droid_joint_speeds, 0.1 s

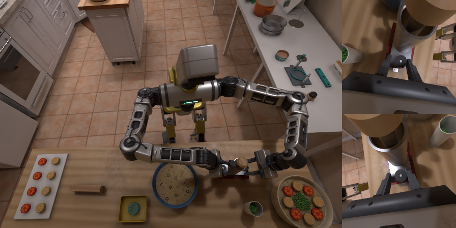R joints 103 17 -92 93 -73 59 -8, 434 96 113, 7 53 -84, 99 -12 0, 41. L joints 107 57 -98 92 -53 80 -63, 455 204 113, -6 -52 -85, -99 11 0, 40. Torso joints 320. Base. Camera 559 -128 911, -49 2 -87, 13 99 -5

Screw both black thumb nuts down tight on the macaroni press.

[-0.08, -0.04, 0.03, -0.30, 0.06, 0.09, -0.27, 0.65, 0.03, 0.25, 0.02, 0.35, -0.03, -0.02, 0.10, 0.65, 0.000, 0.000, 0.000, 0.00]
